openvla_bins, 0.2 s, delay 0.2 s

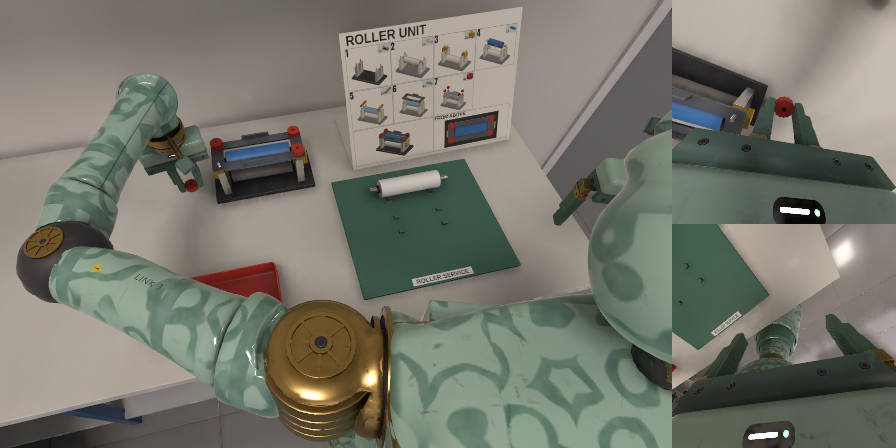R 424 -3 612, -1 53 85, 99 14 -8, 110. L -297 -84 773, 0 53 85, -92 33 -21, 25. Base. Camera 1584, 0 -53 -85

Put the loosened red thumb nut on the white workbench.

128 128 128 128 128 128 255 120 141 132 129 170 193 0 128 128 128
